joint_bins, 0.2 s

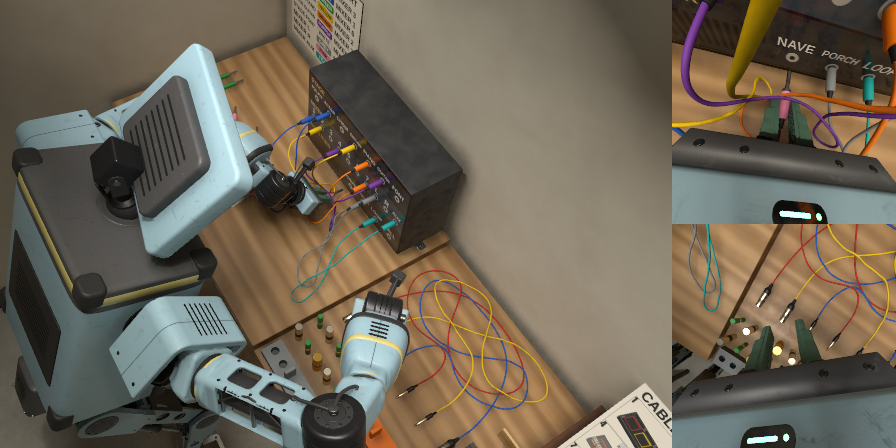R joints -23 119 31 118 101 -42 -1, 474 -306 175, 26 27 -93, 70 -71 -1, 30. L joints 99 26 -107 99 22 -68 97, 594 102 51, 73 0 -68, 0 -100 0, 13. Torso joints 437. Base. Camera 10 -743 1519, 32 43 -84, 84 -53 5

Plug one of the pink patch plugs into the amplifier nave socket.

128 128 128 128 128 128 128 69 128 127 129 126 128 129 127 1 128 128 128 128
